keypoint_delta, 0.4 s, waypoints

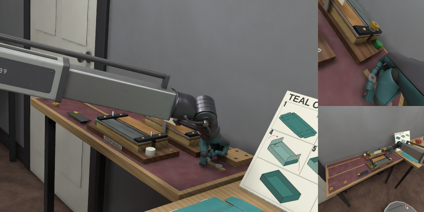R 198 529 1220, 0 100 0, 52 0 85, 1, tips 17 32 104, 18 63 104, 7 33 78, -8 29 71, -16 30 62. Base. Camera 527, 2 28 96, 100 -9 0

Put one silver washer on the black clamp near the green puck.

R496465504500501504495501496t500503499i501496499m500499496r500499496l500501497 B500500500
